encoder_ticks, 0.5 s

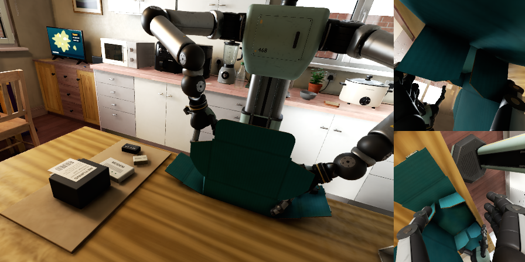R joints 89 41 -108 103 -66 15 -5, 440 -155 953, -26 24 -93, -86 37 34, 104, tips 0 -65 145, 23 60 147, 0 57 147, -23 59 147. L joints 77 45 -125 92 -5 24 -19, 494 83 879, 3 -80 -61, 94 22 -25, 126, tips 0 92 134, 23 -97 132, 0 -89 136, -23 -87 138. Torso joints 842. Base. Camera 1094 13 1313, -86 -29 -43, -36 93 9
3056,2518,817,3216,1291,2222,1996,104,0,-65,145,23,60,147,0,57,147,-23,59,147,2920,2557,624,3096,1989,2320,1834,126,0,92,134,23,-97,132,0,-89,136,-23,-87,138,842,0,0,2048

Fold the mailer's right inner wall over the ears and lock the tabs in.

3020,2672,842,3199,1345,2278,2059,87,0,-56,145,23,52,147,0,47,147,-23,50,147,2909,2555,624,3093,2002,2310,1821,126,0,87,137,23,-91,136,0,-88,138,-23,-87,138,842,0,0,2048
